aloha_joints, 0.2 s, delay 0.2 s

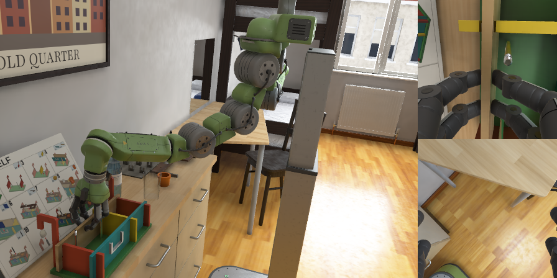R joints 91 -5 81 36 59 -116 88, 161 -721 225, 34 -28 -90, -71 -71 -5, 126, tips 18 -74 147, 18 74 147, -18 74 147, -18 -74 147. L joints 49 17 39 44 45 -114 -10, 462 585 83, 16 0 -99, -99 0 -16, 2, tips 19 9 145, 18 -9 145, -18 -9 145, -18 9 146. Torso joints 761. Base. Camera -92 1393 686, 24 -92 -32, -96 -28 9
[0.851, 0.299, 0.676, 0.764, 0.785, -1.997, -0.174, 0.01, 0.019, 0.009, 0.145, 0.018, -0.009, 0.145, -0.018, -0.009, 0.145, -0.018, 0.009, 0.146, 1.586, -0.088, 1.421, 0.622, 1.035, -2.030, 1.544, 1.00, 0.018, -0.074, 0.147, 0.018, 0.074, 0.147, -0.018, 0.074, 0.147, -0.018, -0.074, 0.147, 0.761, 0.000, 0.000, 0.000]

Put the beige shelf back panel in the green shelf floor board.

[0.853, 0.309, 0.647, 0.765, 0.772, -1.971, -0.192, 0.00, 0.019, -0.027, 0.118, 0.018, 0.040, 0.100, -0.018, 0.037, 0.108, -0.018, -0.041, 0.096, 1.585, -0.097, 1.447, 0.592, 1.023, -2.011, 1.530, 1.00, 0.018, -0.074, 0.147, 0.018, 0.074, 0.147, -0.018, 0.074, 0.147, -0.018, -0.074, 0.147, 0.763, 0.000, 0.000, 0.000]
